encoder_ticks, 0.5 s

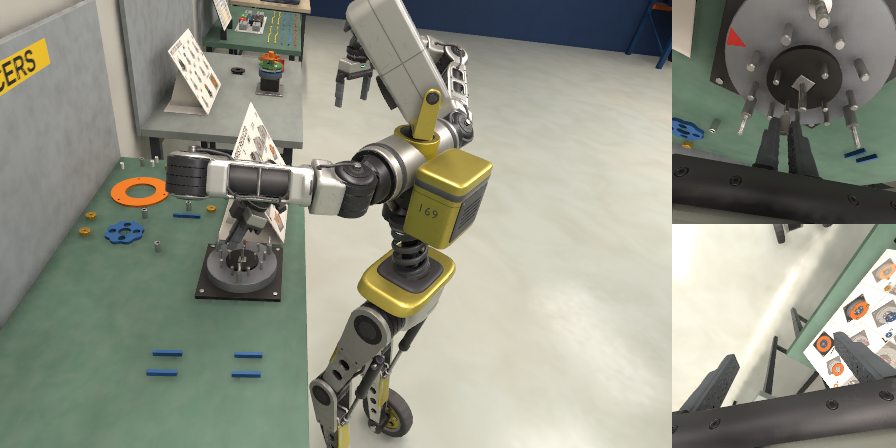R joints 128 54 -104 102 -65 102 -129, 402 -257 353, 0 0 -100, 6 100 0, 110. L joints 98 50 -122 132 -119 91 -31, 350 266 98, 22 42 -88, -89 46 0, 11. Torso joints 475. Base. Camera -369 878 824, 46 -69 -56, -78 -62 12
3508,2665,862,3212,1310,3213,584,110,3163,2613,659,3547,690,3088,1693,11,475,0,0,2048

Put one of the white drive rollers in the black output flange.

3507,2665,862,3211,1310,3213,584,110,3140,2606,648,3534,664,3076,1702,0,475,0,0,2048
